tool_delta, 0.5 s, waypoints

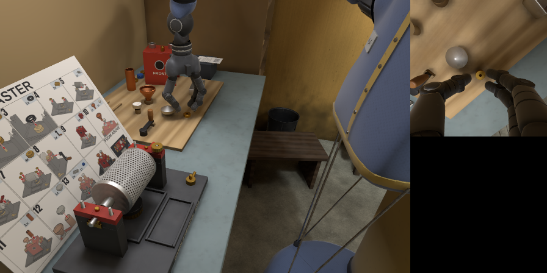R -56 434 859, 4 100 2, 90 -4 43, 29, tips 0 -27 176, 15 24 178, -15 25 178. Camera 1293, 1 55 84, 100 -3 0

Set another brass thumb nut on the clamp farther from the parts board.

R499500524500500500501t500500500i500500500m500501501
